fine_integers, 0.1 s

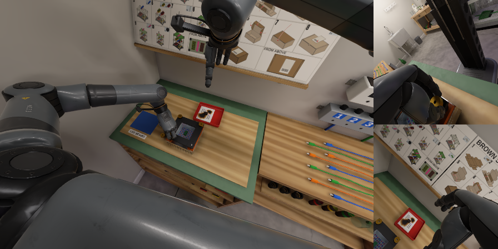R 503 48 453, 0 0 -100, 100 0 0, 96, tips 17 -13 122, 29 106 123, 6 107 125, -18 107 121. L 430 210 101, 0 0 -100, 61 79 0, 18, tips 17 -29 123, 25 -62 124, 6 -65 124, -14 -42 57. Base. Head 16 56. Camera 119 20 711, 54 15 -83, 28 -96 0
50320,4828,45328,22204,22211,-6,9600,1683,-1271,12193,2906,10596,12350,560,10699,12461,-1797,10679,12108,42966,20970,10110,-10097,-29738,54,1804,1683,-2872,12284,2487,-6194,12422,560,-6458,12415,-1351,-4243,5672,0,0,0,2789,9769

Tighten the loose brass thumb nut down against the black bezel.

50321,4775,45328,22209,22219,-1,9600,1682,-1267,12195,2905,10594,12350,560,10697,12462,-1797,10676,12109,43065,21008,10093,-17291,-26120,127,318,1774,-4260,11850,2495,-5661,12268,560,-5774,12170,-1328,-4164,5716,-2,2,0,2798,9766
